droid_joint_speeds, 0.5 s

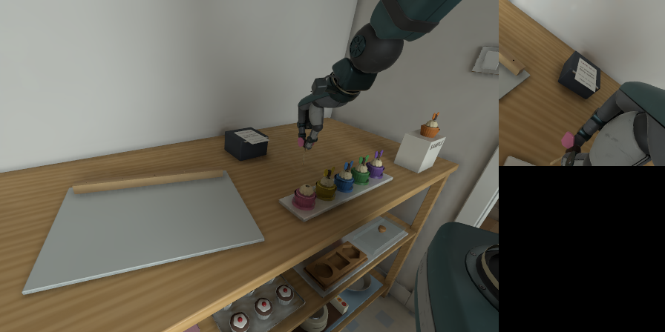R joints 45 2 138 2 0, 372 -285 1002, 1 0 -100, 71 -71 1, 2, tips 15 34 124, 16 56 125, 6 45 63. Torso joints 636. Base. Camera 268 265 1213, 36 -81 -47, -90 -44 7

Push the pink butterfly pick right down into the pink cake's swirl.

[0.06, -0.02, 0.09, -0.07, -0.01, 1.00, 0.000, 0.000, 0.000, 0.000, 0.000, 0.000, 0.000, 0.000, 0.000, 0.000, 0.000, 0.000, 0.000]
